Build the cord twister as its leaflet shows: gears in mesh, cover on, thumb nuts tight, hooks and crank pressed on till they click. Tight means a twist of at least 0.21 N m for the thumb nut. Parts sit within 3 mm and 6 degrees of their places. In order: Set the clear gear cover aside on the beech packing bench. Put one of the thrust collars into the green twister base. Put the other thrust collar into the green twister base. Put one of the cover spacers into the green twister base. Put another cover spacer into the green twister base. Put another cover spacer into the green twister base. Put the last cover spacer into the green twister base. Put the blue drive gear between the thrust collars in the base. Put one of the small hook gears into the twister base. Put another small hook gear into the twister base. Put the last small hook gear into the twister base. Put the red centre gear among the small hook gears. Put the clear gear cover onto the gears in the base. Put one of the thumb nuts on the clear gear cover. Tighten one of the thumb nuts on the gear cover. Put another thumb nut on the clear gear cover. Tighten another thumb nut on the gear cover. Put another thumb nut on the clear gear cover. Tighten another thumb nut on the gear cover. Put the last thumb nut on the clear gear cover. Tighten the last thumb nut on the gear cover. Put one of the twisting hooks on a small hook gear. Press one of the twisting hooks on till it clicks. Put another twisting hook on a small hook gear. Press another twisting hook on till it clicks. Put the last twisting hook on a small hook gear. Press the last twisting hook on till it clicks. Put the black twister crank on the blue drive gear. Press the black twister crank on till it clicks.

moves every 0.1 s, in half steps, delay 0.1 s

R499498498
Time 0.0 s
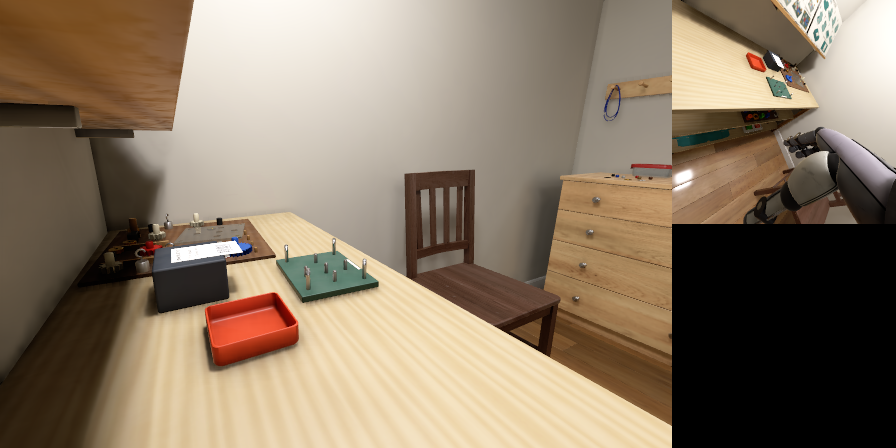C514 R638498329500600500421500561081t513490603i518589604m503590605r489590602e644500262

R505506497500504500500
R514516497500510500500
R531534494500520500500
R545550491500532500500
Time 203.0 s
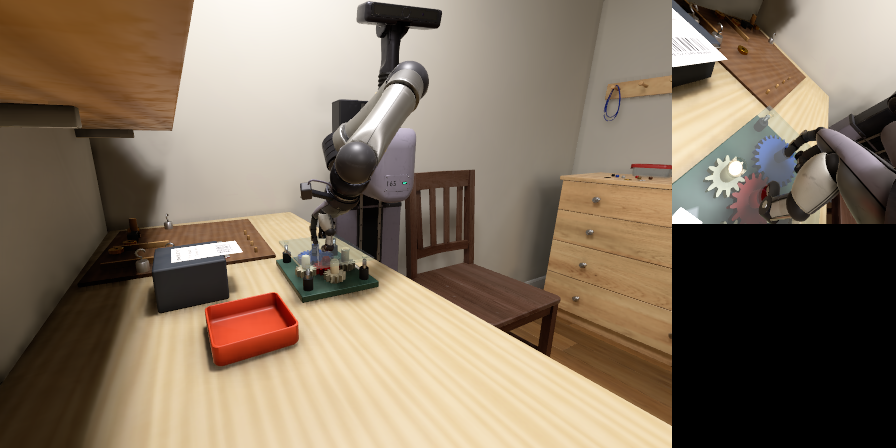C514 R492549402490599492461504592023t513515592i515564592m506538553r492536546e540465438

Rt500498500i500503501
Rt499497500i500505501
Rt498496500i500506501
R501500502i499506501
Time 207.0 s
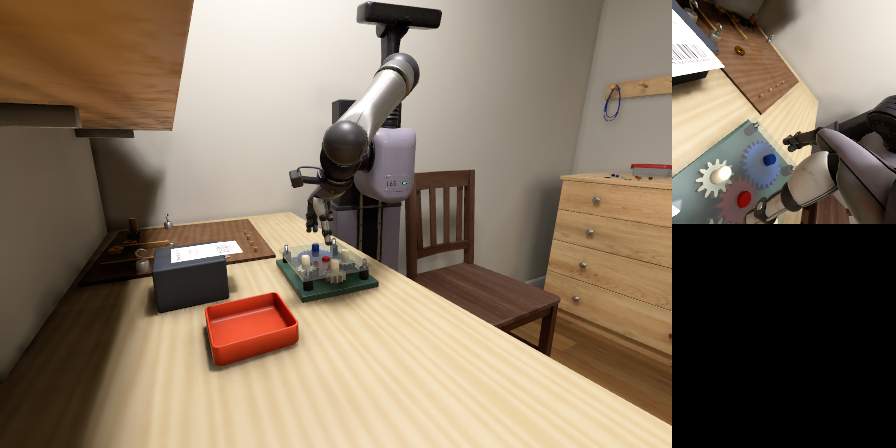C514 R492541402500600500462500592081t513490603i520589604m505589605r492534555e535461438

R483502511500514500500t500515501i500487500m500488500
R469506519500528500500t500512500i500489500m500488500
R457508526500538500500t500511500i500490500m500488500
R447510529500546500500t500505500i500495500m500495500e468510474
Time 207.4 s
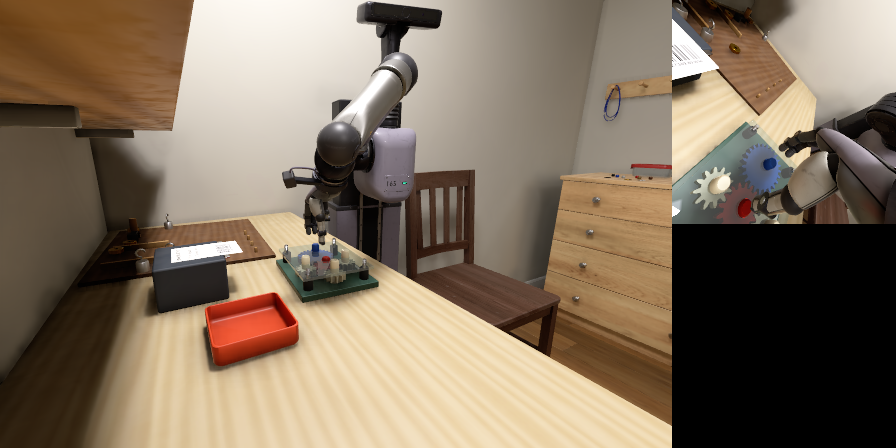C514 R490541404500600500468500595058t513504605i520574605m505576605r492534555e533461437

R444510531500548500500t500506500i500496500m500495500e469516472
R442512532500550500500i500499500m500498500e474526469
R442510532500550500500t500512499i500494500m500494499r500501498e469526469
R445508532501552502500t500503500i500498500m500498500r500501500e467526468
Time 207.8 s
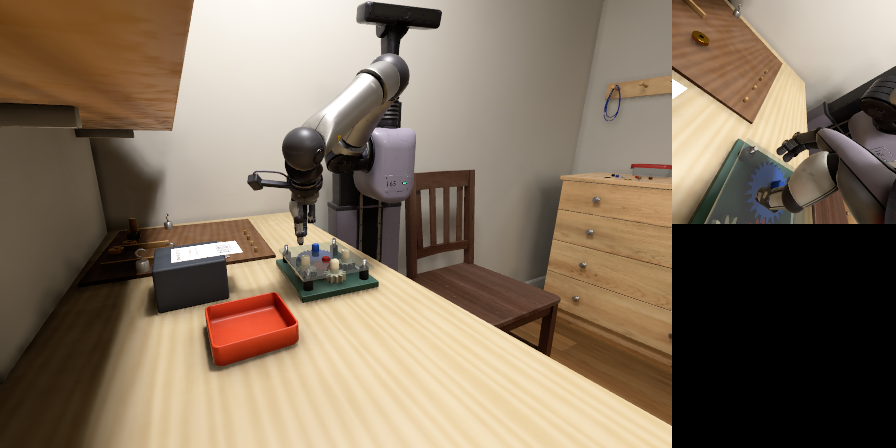C514 R480543408501600500494500600043t513511605i520567605m505568605r492534555e528463432

R448506530501552502500t500498500i500501500r500500501e468528470
R452506529501552502500i500502500m500501500e464524472
R455504527498550501500t500497500
R457500526498550501500
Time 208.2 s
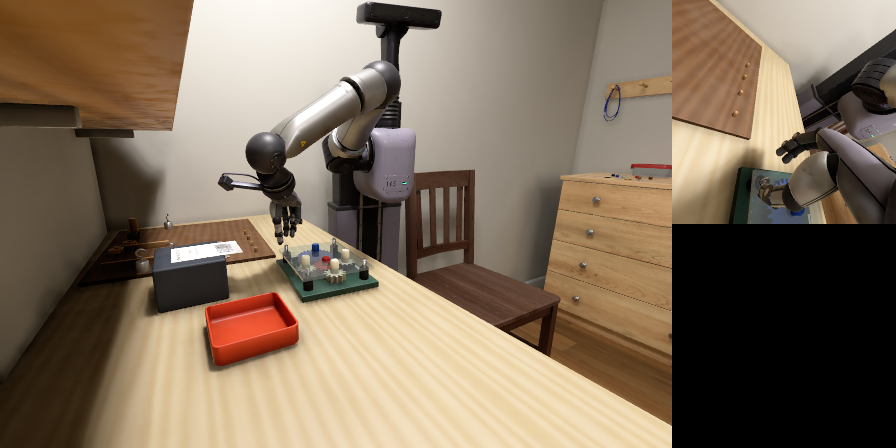C514 R472545413500600500523500597040t513513604i520566605m505566605r492534556e522468427

R458500527500550500500
R458500527500550500500
R458500527500550500500
R457500526500550500500
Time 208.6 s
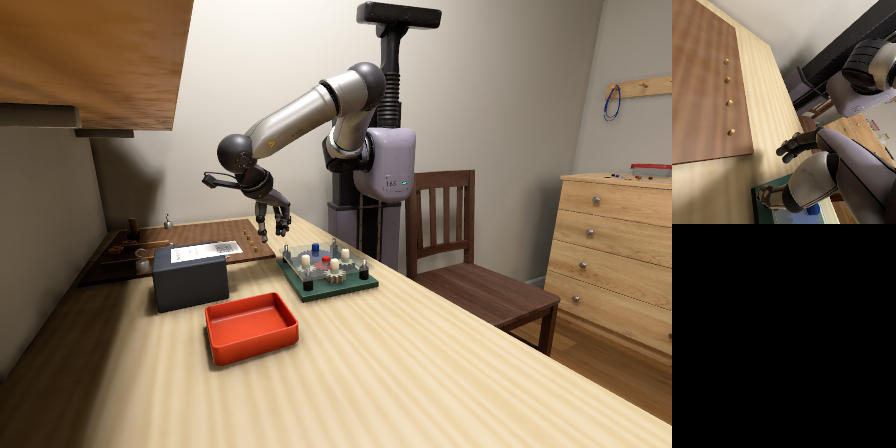C514 R464545417500600500550500587041t513512604i520566605m505566605r492534556e514469425

R459500525500552500500
R459500525500552500500
R460500526500552500500
R460500526500550500500e438494507
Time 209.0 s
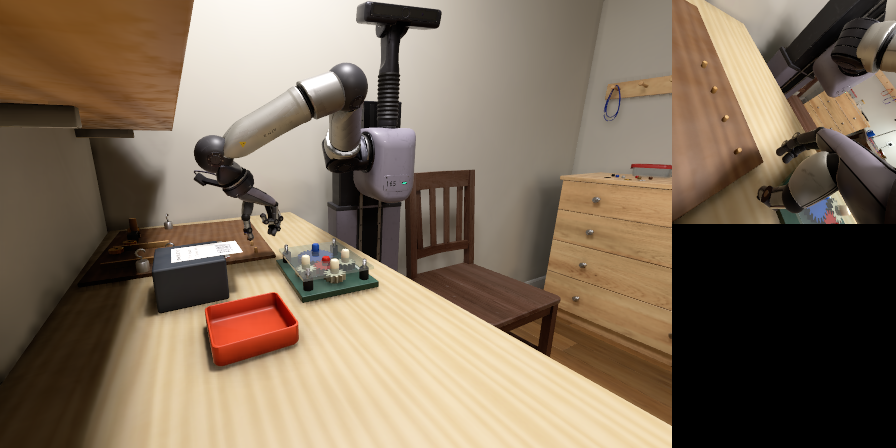C514 R457546421500600500573500569041t513512604i520566605m505566605r492534556e504469423

R460500526500550500500e437494509
R459500525500550500500
R460500526501550502500
R459500525501550502500
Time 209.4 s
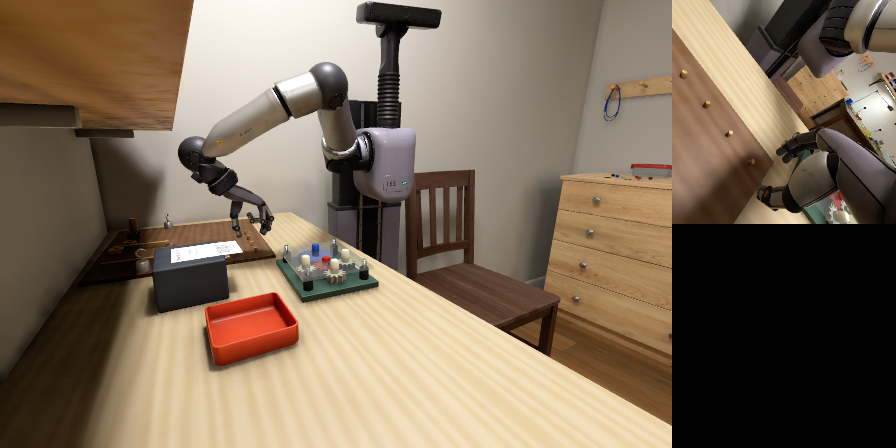C514 R450546425501600500589499545041t513512604i520566605m505566605r492534556e494469425

R459500525500550500500
R457500526498552501500
R457500526498552501500
R460502526500552500500
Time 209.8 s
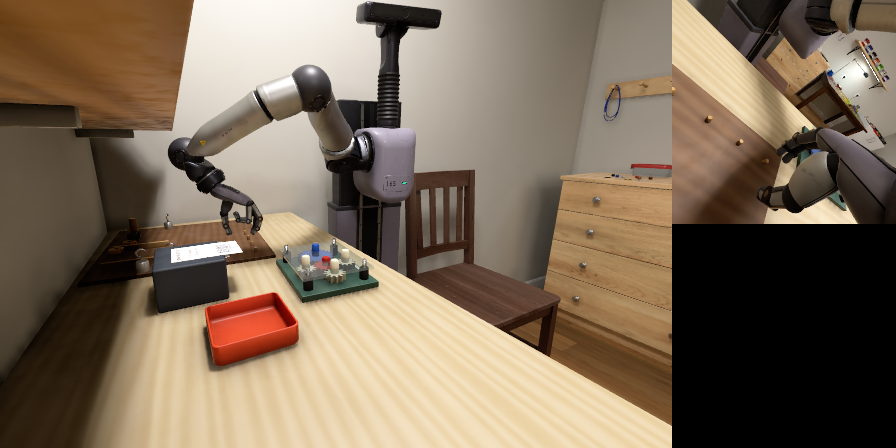C514 R443546429500600500598500517041t513512604i520566605m505566605r492534556e486469426

R460502526500550500500
R460500526500550500500
R459500525500550500500
R459500525500550500500
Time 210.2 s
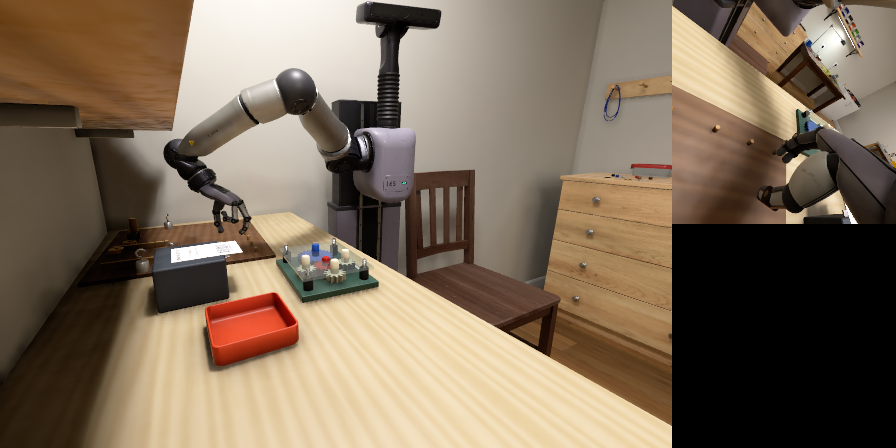C514 R436546433500600500599500488041t513512604i520566605m505566605r492534556e478471428

R459500525500550500500
R460500522501552502500
R460500519501552502500
R460502510501552502500
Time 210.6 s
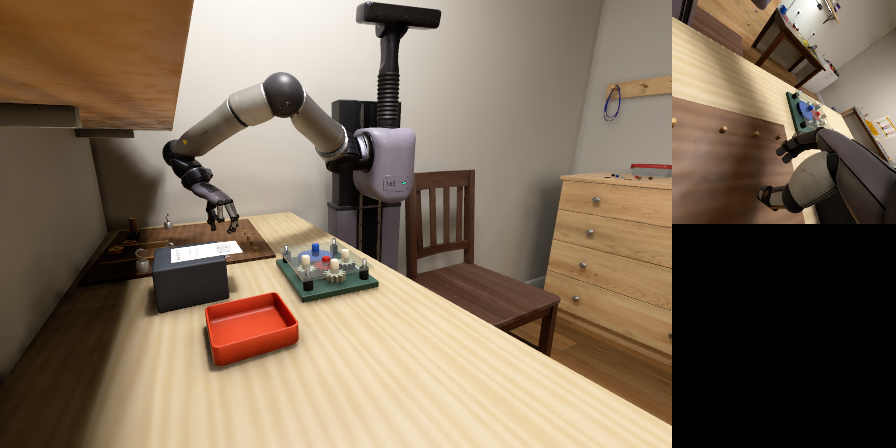C514 R429547437501600500592500460041t513512604i520566605m505566605r492534556e471472431

R462502500498550501500
R463504486498550501500
R463504477498550501500e482502512
R463504470500550500500e485500510
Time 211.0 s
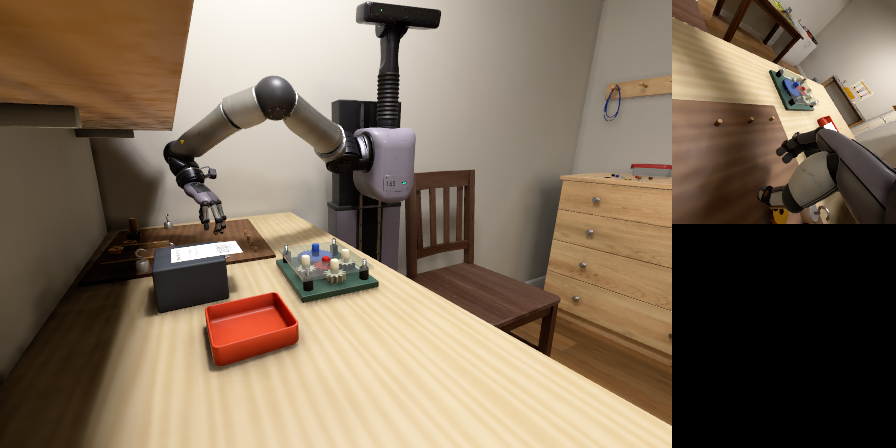C514 R423547437500600500577500436041t513512604i520566605m505566605r492534556e467473433

R465504469500550500500
R465504469500550500500
R469504472498546501500
R477500478498536501500
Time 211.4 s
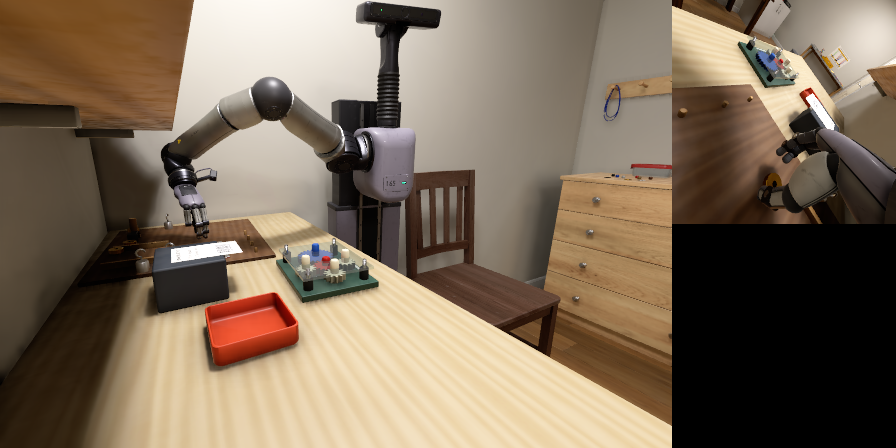C514 R416548432500600500555500417041t513512604i520566605m505566605r492534556e465473434

R483498486498524501500
R491498491501514502500
R497500495
hold
